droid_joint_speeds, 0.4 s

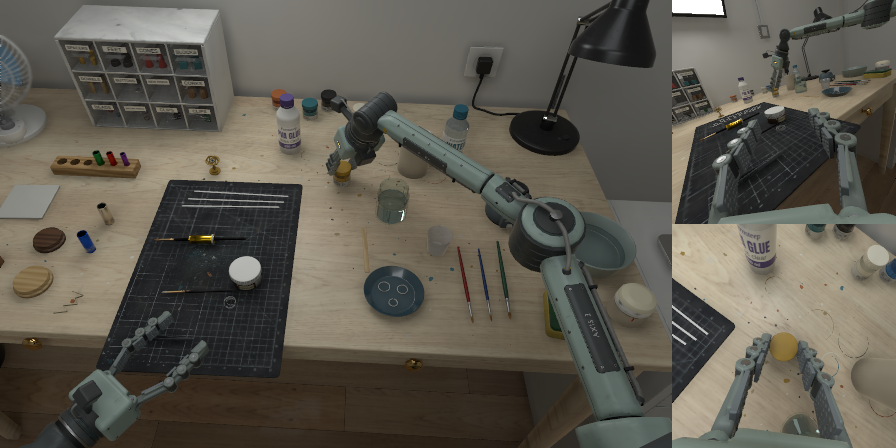R joints 102 40 -104 43 -90 65 24, 808 -466 55, 46 -15 -87, -33 -94 -1, 40. L joints 61 40 -65 78 157 -47 91, 666 15 68, 18 -98 0, -98 -18 0, 73. Torso joints 200. Camera 234 84 755, 49 -45 -75, -67 -74 1

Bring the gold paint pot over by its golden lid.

[0.03, 0.01, 0.00, 0.03, -0.01, 0.02, 0.03, 0.74, 0.00, 0.00, 0.00, 0.00, 0.00, 0.00, 0.00, 0.37, 0.000]
